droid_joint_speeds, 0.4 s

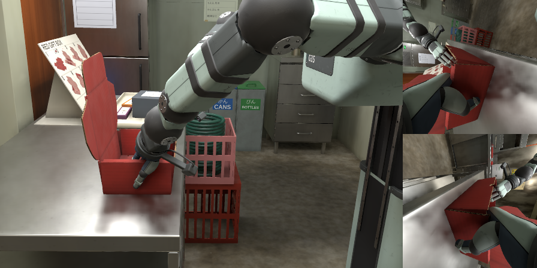R joints 85 61 65 116 12 15 -146, 492 -171 880, 57 -8 -82, 15 99 1, 35, tips 13 15 104, 17 63 105, 3 64 105, -10 64 102. L joints 100 28 45 96 4 -5 -130, 527 43 878, 47 -9 -88, 17 98 0, 3, tips 15 -32 103, 20 -48 105, 4 -47 105, -11 -47 102. Torso joints 773. Base. Camera 499 829 1244, -13 -94 -31, -99 13 2

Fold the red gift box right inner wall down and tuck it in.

[0.03, -0.02, 0.00, -0.04, 0.06, -0.06, 0.04, 0.65, 0.000, 0.014, 0.000, -0.001, -0.013, 0.000, 0.000, -0.009, 0.000, 0.000, -0.012, 0.000, 0.00, 0.00, 0.00, 0.00, 0.00, 0.00, 0.00, 1.00, 0.000, 0.000, 0.000, 0.000, 0.000, 0.000, 0.000, 0.000, 0.000, 0.000, 0.000, 0.000, 0.000, 0.000, 0.000, 0.000]
